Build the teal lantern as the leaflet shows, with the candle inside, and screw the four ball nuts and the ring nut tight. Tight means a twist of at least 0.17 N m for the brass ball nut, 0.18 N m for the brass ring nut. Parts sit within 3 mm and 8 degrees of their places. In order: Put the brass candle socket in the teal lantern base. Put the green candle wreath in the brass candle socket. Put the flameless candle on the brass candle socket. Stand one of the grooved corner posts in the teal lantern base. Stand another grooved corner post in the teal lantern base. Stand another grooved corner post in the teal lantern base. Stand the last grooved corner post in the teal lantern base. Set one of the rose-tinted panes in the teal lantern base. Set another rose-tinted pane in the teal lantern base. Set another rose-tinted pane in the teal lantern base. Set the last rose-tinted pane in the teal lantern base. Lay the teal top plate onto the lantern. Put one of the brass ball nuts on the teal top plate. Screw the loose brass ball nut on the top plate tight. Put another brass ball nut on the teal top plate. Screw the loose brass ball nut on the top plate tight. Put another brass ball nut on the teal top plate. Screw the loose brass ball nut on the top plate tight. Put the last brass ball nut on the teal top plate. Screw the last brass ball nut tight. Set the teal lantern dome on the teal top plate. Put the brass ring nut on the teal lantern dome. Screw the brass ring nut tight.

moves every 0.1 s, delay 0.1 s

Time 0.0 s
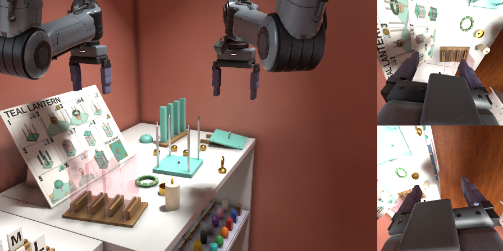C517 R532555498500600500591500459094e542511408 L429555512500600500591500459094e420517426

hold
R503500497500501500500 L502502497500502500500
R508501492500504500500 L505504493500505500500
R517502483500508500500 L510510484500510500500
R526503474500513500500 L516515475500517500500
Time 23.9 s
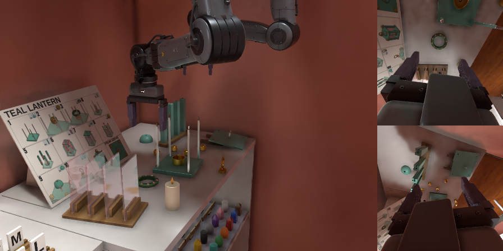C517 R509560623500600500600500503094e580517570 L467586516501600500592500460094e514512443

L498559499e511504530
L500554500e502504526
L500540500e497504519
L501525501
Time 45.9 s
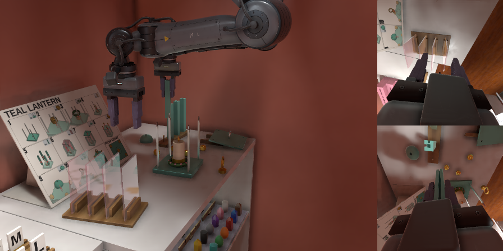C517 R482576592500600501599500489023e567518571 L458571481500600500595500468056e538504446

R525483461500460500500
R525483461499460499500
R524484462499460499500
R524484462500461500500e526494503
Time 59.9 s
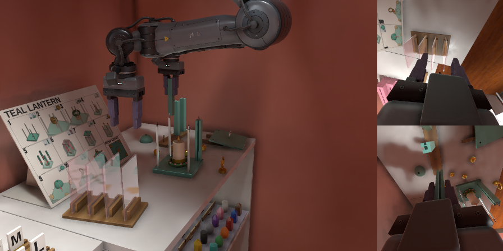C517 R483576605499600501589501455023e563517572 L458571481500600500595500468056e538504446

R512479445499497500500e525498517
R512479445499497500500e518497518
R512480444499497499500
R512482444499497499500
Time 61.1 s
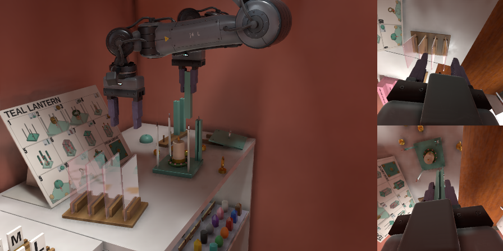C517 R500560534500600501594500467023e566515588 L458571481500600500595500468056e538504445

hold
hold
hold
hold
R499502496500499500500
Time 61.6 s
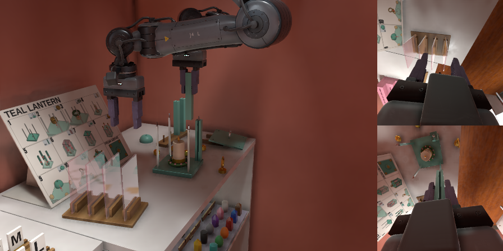C517 R501560531500600500594500467023e565515587 L458571481500600500595500468056e538504446

R498504493
R498506494500499500500
R499507498
R500507500
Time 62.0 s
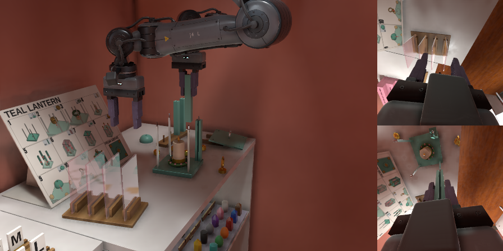C517 R500561529500600500595500468023e565516585 L458571481500600500595500468056e538504446

R500507500
R500507500
R500506500
R500503500
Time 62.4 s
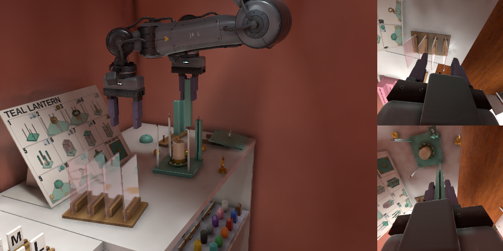C517 R500565529500600500595500468023e566516583 L458571481500600500595500468056e538504446

hold
hold
R500505500
R500510500
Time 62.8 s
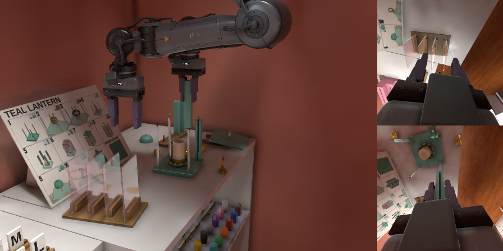C517 R500566529500600500595500468023e567516583 L458571481500600500595500468056e538504446

R501517499
R500523500
R499529500
R499534500
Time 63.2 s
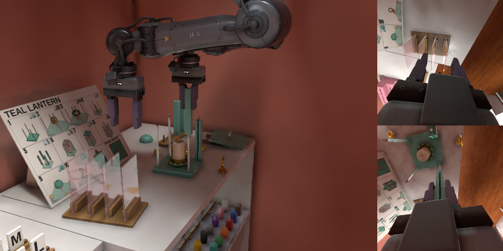C517 R500573529500600500595500468023e571517578 L458571481500600500595500468056e538504446

R500535500
R500535501
R500536500
R500535500
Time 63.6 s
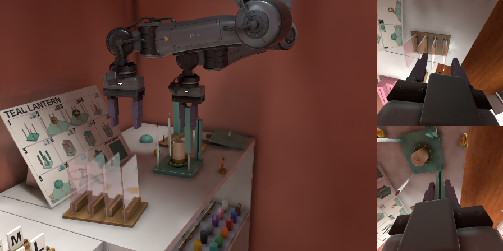C517 R500589529500600500595500468023e576517566 L458571481500600500595500468056e538504446

R500529500
R500523500
R500516500
R500510500
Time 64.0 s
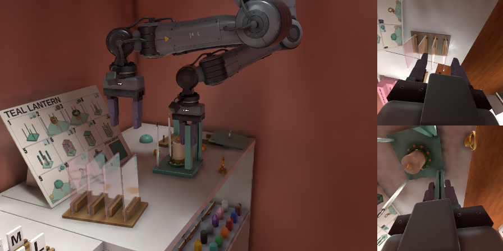C517 R500602528500600500595500468023e577516557 L458571481500600500595500468056e538504446

hold
R500501500
hold
hold
R500501500500500500517
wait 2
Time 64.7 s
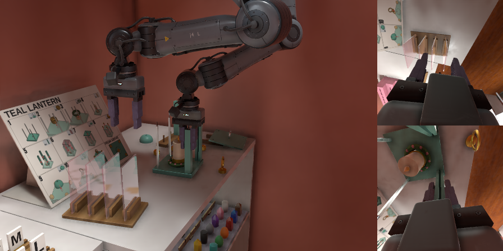C517 R500605528500600500595500468023e577516555 L458571481500600500595500468056e538504446

hold
hold
hold
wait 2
R500492500
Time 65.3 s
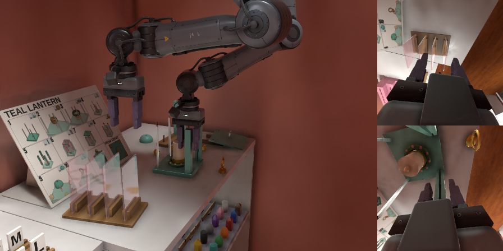C517 R500605528500600500595500468040e577516555 L458571481500600500595500468056e538504446

R500482500
R499467501
R499453502500500500504
R499448507500503500500
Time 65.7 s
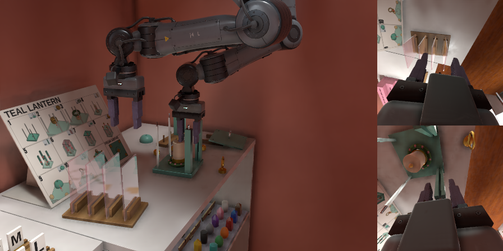C517 R500599528500600500595500468040e578517559 L458571481500600500595500468056e538504446

R499453516500508499500
R497471534500517499500
R494490550500525499500
R494501558500529499500
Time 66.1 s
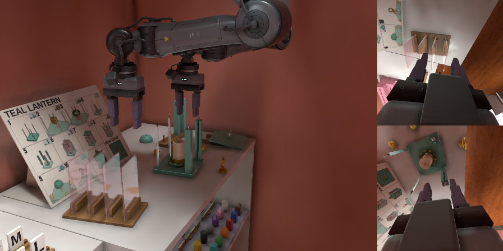C517 R499578537500600500589500455044e575517575 L458571481500600500595500468056e538504446

R493503560500530500500
R493503560501530500500
R493504560501530500500
R492504561501530500500
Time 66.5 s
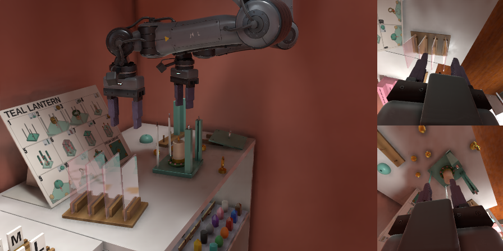C517 R496578563500600500561500421044e578517572 L458571481500600500595500468056e538504446

R493504560501530500500
R493503561501530500500
R493503560500530500500
R492503560500530500500e471500503
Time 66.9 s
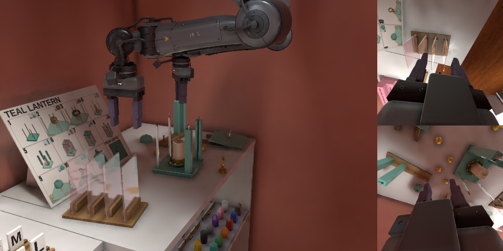C517 R493580589500600500519500402044e572518568 L458571481500600500595500468056e538504446

R493503559501530499500e469499508
R494503557501528499500e466497511
R493502552501526500500
R495502537501519500500
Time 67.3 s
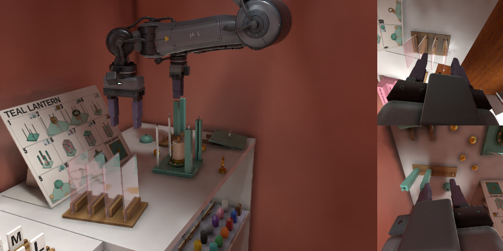C517 R490581613501600500478500402044e557517570 L458571481500600500595500468056e538504446

R497501522501511500500
R499501510500505500500
hold
hold
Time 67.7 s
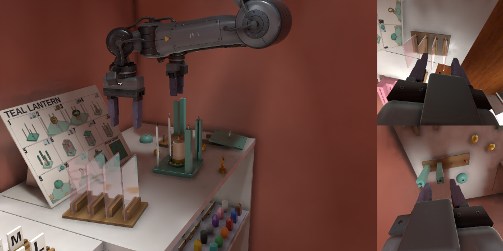C517 R488582627500600499454500411044e549515573 L458571481500600500595500468056e538504446

R501500500501500500500
R500500500
hold
hold
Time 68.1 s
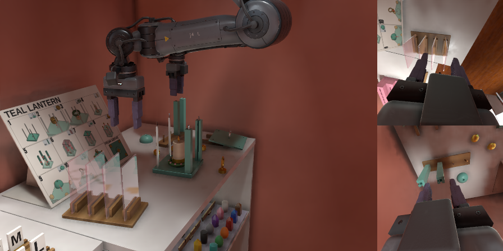C517 R488582627500600500454500411044e549515573 L458571481500600500595500468056e538504446

hold
R500507500
R500516500
R500527500
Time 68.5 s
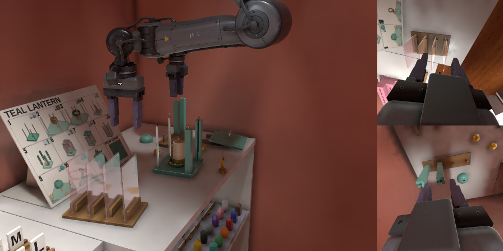C517 R488584627500600500454500411044e548515572 L458571481500600500595500468056e538504446

R500536500
R500537499e490497493
R500533499e499500500
R501524501e500500503
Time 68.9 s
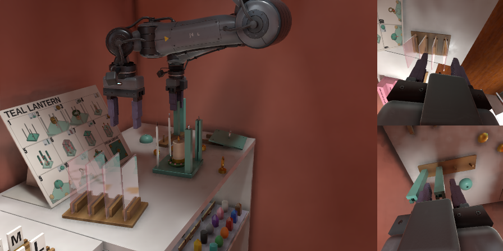C517 R488599627501600500454500411044e541513567 L458571481500600500595500468056e538504445

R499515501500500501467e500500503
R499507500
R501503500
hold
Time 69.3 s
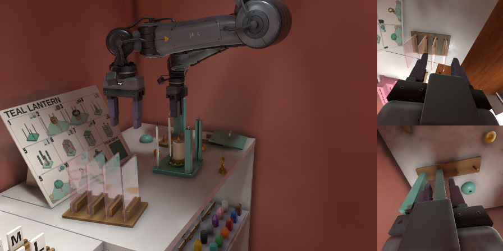C517 R488605627500600500454500411033e541513568 L458571481500600500595500468056e538504446

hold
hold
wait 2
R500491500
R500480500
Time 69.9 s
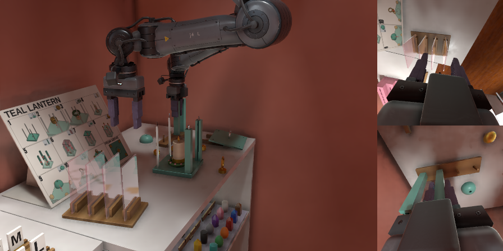C517 R488605627500600500454500411023e541513568 L458571481500600500595500468056e538504446

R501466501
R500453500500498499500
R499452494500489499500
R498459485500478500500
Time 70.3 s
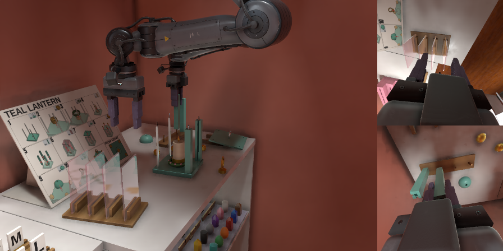C517 R488594627500600500455500411025e547515569 L458571481500600500595500468056e538504446

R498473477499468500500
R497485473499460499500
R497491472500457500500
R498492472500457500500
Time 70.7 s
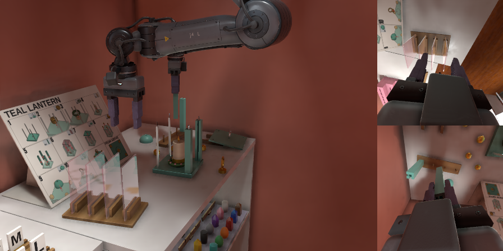C517 R486577618500600500500500400023e560517574 L458571481500600500595500468056e538504446

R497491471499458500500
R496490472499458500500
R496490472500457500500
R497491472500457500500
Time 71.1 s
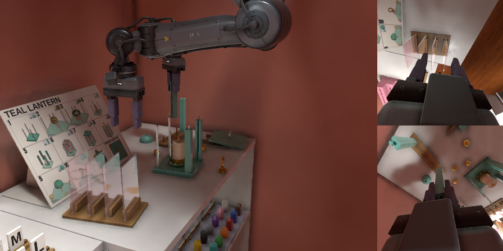C517 R485573605500600500562500422022e567518572 L458571481500600500595500468056e538504446

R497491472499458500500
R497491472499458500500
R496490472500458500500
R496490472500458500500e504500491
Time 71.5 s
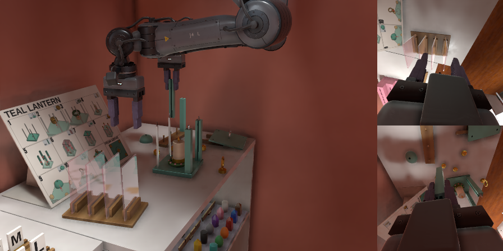C517 R484569592500600500597500477022e571518571 L458571481500600500595500468056e538504446

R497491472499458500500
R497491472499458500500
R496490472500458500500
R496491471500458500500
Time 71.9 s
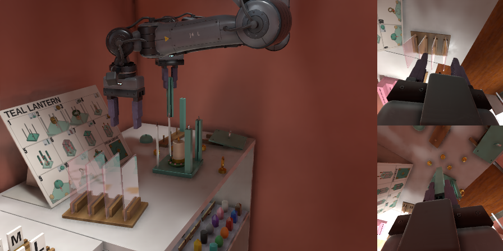C517 R482565580500600500591500542022e572518567 L458571481500600500595500468056e538504446

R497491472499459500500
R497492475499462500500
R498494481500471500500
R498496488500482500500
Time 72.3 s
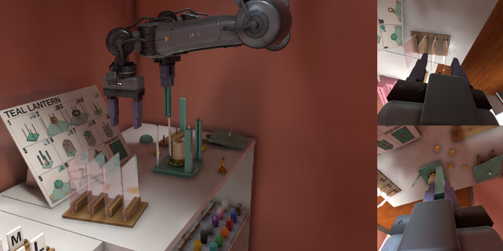C517 R481561567500600500549500587022e571518564 L458571481500600500595500468056e538504446

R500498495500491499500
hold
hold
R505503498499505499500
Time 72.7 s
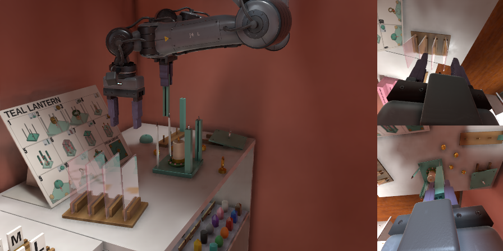C517 R481560564499600501532500595021e570518563 L458571481500600500595500468056e538504446

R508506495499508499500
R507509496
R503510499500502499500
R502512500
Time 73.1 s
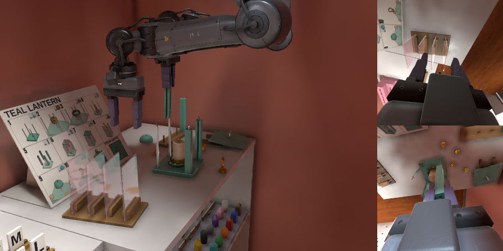C517 R482561563499600500539501592021e572517563 L458571481500600500595500468056e538504446

R503515500
R505516499
hold
hold
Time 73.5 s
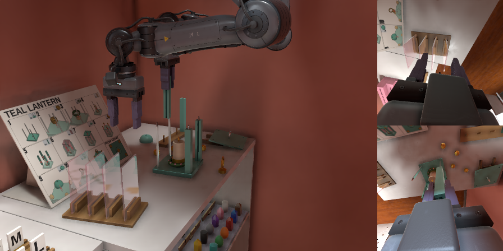C517 R482563563499600500539501592024e572517564 L458572481500600500595500468056e538504446

hold
R504502499
R504495499
R498492501
R492491504
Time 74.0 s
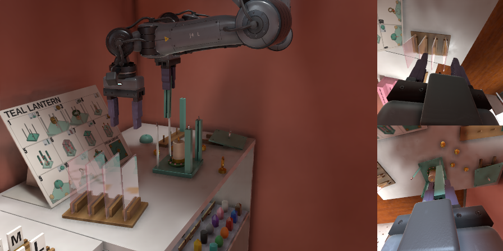C517 R483562563500600500539500592023e572518563 L458572481500600500595500468056e538504446

R493494503
hold
hold
hold
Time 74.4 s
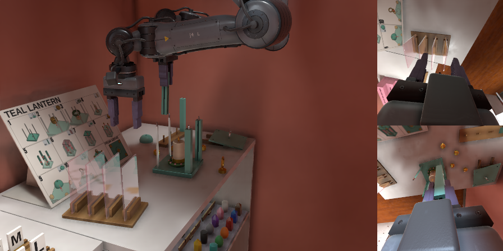C517 R480560564500600500540500592023e569518563 L458571481500600500595500468056e538504445

R504502499500496500500
R507504498500493500500
R506505499500494500500
R504506500500497500500
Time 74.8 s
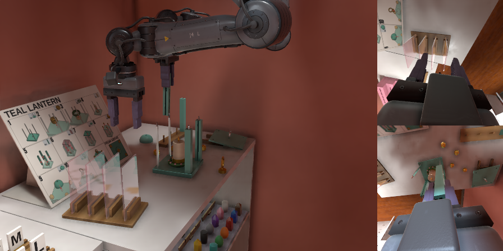C517 R482561563500600500534500594023e571517562 L458571481500600500595500468056e538504446

R502508500501499500500
R501508500
R501508501
R501510500
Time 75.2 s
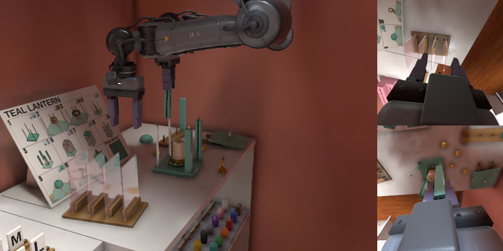C517 R483563563499600500532500595023e573517563 L458571481500600500595500468056e538504446

R503510499
R504510499
hold
hold
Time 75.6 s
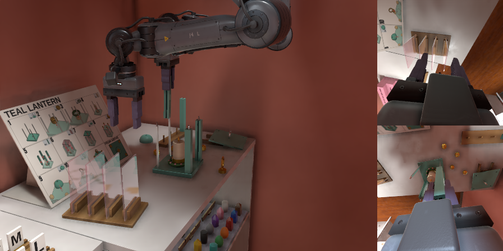C517 R482563563498600500532500595023e573517564 L458571481500600500595500468056e538504446

R505502499
R504494499
R498491501
R492491503
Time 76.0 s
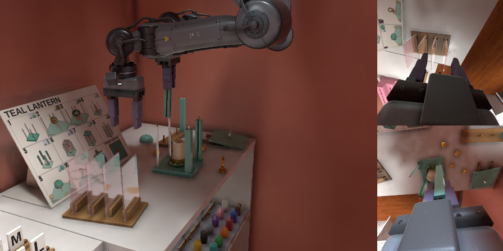C517 R483562563500600500531500595023e573518563 L458571481500600500595500468056e538504446

R493494503
hold
hold
hold
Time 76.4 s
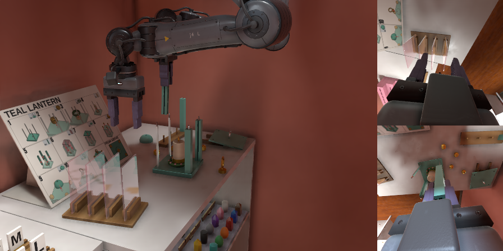C517 R481560564500600500532500595023e570518562 L458571481500600500595500468056e538504445

R500496500
R500491500
R501489499499501497500
R501489498499502496500
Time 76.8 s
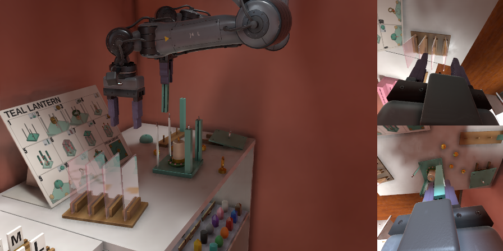C517 R481557564501600500532500595023e569517562 L458571481500600500595500468056e538504446

R500493499499502497500
hold
hold
R504502498
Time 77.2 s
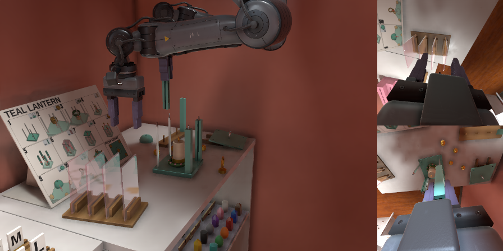C517 R481555564504600498534500594023e567517560 L458571481500600500595500468056e538504446

R507504497
R506506497
R503507499
R501508500
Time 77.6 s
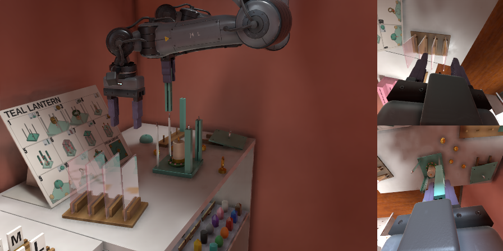C517 R483557563504600499534500594023e569517560 L458571481500600500595500468056e538504446

R501508500
R500507500
R500506500
hold
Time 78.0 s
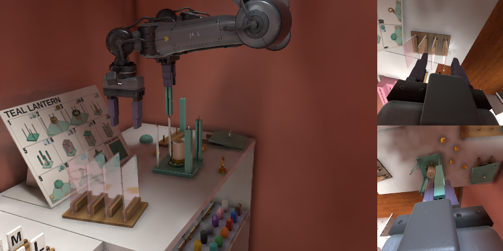C517 R484560563504600499534500594023e570517561 L458571481500600500595500468056e538504446

hold
hold
R500505500
R500511500
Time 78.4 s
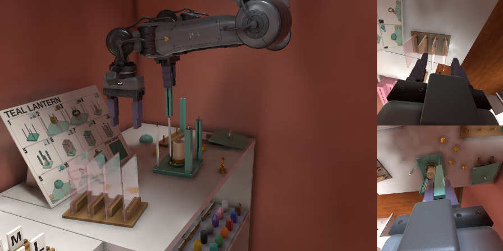C517 R484561563504600499534500594023e570517561 L458571481500600500595500468056e538504446

R499518500
R500524500
R500530500
R500534500
